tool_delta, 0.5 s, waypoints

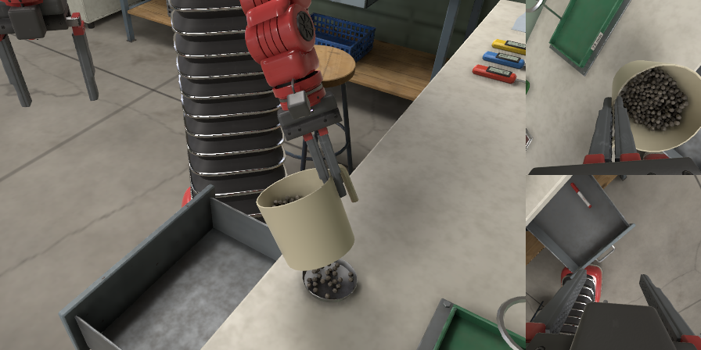R -287 342 586, 0 100 0, -98 0 -18, 80. L 104 469 524, 35 87 -35, -94 34 -11, 3. Camera 840, 0 64 77, 100 0 0

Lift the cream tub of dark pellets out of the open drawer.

R500500500500500500500 L540447531534535501497
